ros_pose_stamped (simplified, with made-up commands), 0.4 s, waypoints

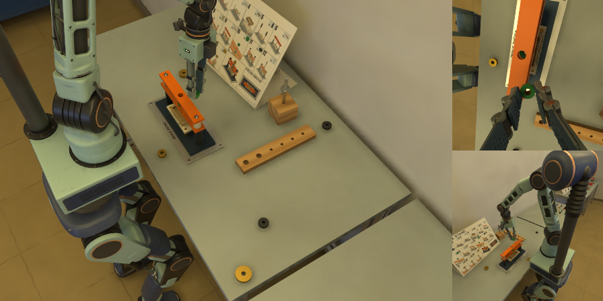R 346 49 197, -16 -9 -98, 88 44 -18, 24. Base. Camera -43 -794 1168, 29 51 -81, 86 -51 -1
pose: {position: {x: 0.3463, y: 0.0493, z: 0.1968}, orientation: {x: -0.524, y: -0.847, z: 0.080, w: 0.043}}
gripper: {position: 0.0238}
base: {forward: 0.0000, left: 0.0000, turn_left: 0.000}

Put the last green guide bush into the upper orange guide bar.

pose: {position: {x: 0.3213, y: 0.0988, z: 0.1898}, orientation: {x: -0.501, y: -0.859, z: 0.090, w: 0.049}}
gripper: {position: 0.0146}
base: {forward: 0.0000, left: 0.0001, turn_left: 0.000}
